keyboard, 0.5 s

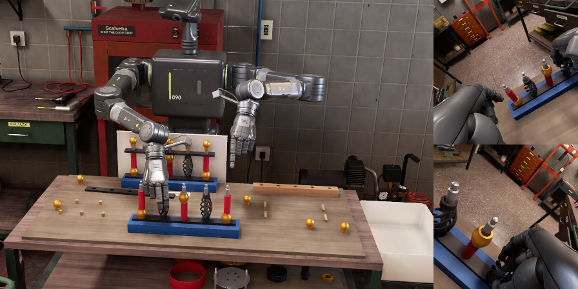R -144 776 1529, 6 100 -5, 10 -5 -99, 28, tips 15 22 124, 23 65 126, 6 65 126, -10 43 56, -22 42 51. L 69 662 1638, -14 99 1, 7 0 100, 71, tips 15 13 123, 15 -104 124, 6 -43 75, -10 -40 66, -21 -39 59. Base. Camera 1755, 1 35 94, 100 -3 0

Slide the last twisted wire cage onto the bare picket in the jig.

R> r2 z3 thumb 0 -14 3 index 1 8 2 middle -1 8 2
